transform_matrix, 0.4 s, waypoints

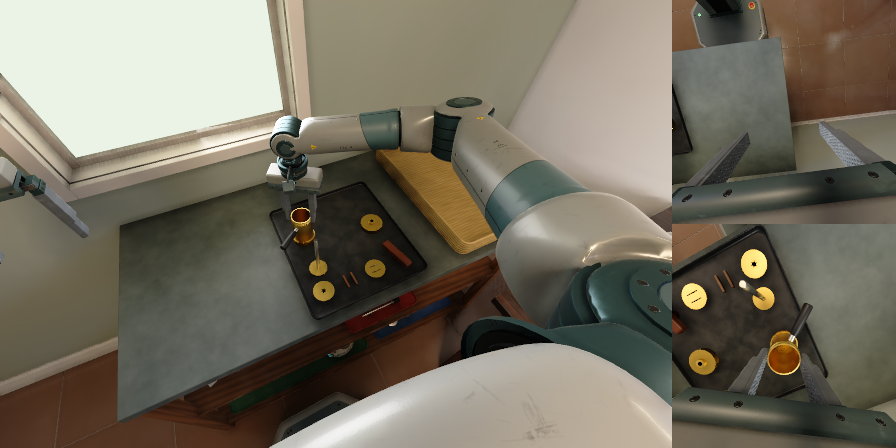R 635 -171 111, 1 -1 -100, 56 83 0, 59. L 640 335 288, 0 0 -100, 0 100 0, 128. Base. Head -26 52. Camera 124 -34 731, 56 -27 -78, -44 -90 0
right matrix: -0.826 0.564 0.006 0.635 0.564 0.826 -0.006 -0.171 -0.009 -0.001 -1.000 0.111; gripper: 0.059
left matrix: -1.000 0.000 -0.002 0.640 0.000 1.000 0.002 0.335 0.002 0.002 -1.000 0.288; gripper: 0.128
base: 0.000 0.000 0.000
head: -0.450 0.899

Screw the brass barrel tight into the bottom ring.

right matrix: 0.057 0.998 0.000 0.634 0.998 -0.057 0.001 -0.171 0.001 0.000 -1.000 0.105; gripper: 0.048
left matrix: -1.000 0.000 -0.001 0.640 0.000 1.000 0.001 0.335 0.001 0.001 -1.000 0.288
